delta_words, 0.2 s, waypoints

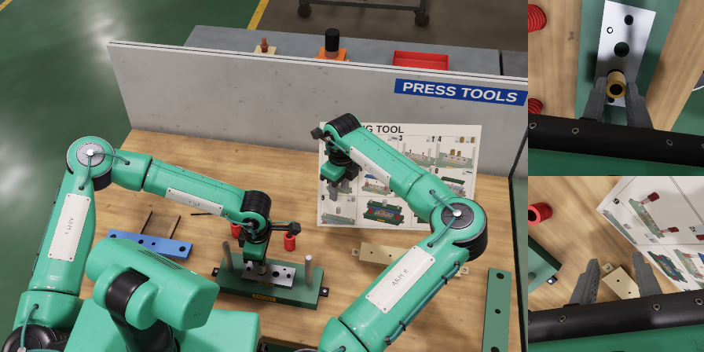R 135 1071 959, 0 100 0, 67 0 75, 40. L -77 1148 791, 0 100 -1, -22 -1 -97, 23. Base. Camera 1231, -4 72 69, 100 6 0

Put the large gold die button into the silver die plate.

R right 0 L down 3 tipaway 0 close 23 B500500500
